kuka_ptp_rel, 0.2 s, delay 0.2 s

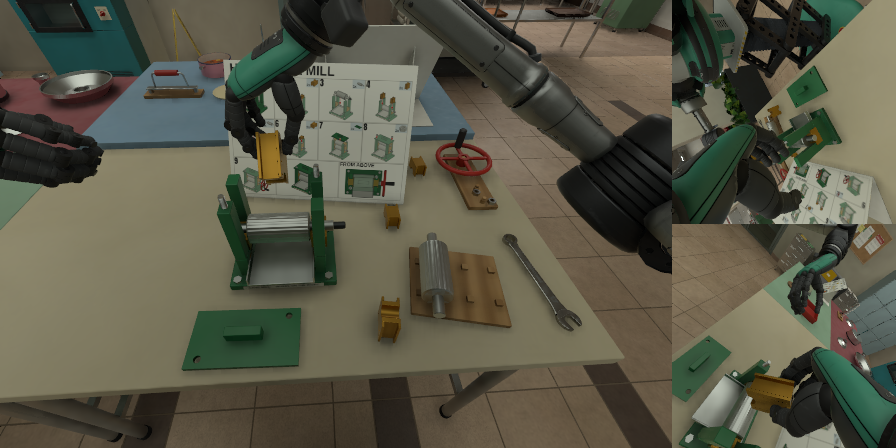R joints 87 19 -58 87 91 -83 -26, 485 64 1075, 6 1 -100, -1 100 0, 24, tips 15 28 124, 21 66 125, 4 67 125, -13 62 122, -28 63 109. L joints 48 79 -20 103 124 -88 -141, 468 304 1089, 69 -42 -58, 70 59 40, 46, tips 14 -17 125, 21 -77 126, 3 -77 125, -12 -78 122, -28 -80 109. Torso joints 243. Base. Head -3 40. Camera 139 -4 1294, 68 -4 -74, -5 -100 1

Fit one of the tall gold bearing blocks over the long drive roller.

R: PTP_REL {A1 0.25, A2 0.17, A3 -2.09, A4 4.74, A5 -7.33, A6 3.55, A7 1.91}
R: GRIP(7.8)
R: SET_thumb({thumb_x 0.1, thumb_y 1.2, thumb_z -0.1})
R: SET_index({index_x -0.2, index_y -1.1, index_z 0.0})
R: SET_middle({middle_x 0.0, middle_y -1.0, middle_z 0.0})
R: SET_little({little_x 0.0, little_y -1.0, little_z 0.0})
L: PTP_REL {A1 0.00, A2 -0.02, A3 -0.01, A4 -0.08, A5 -0.01, A6 -0.03, A7 -0.05}
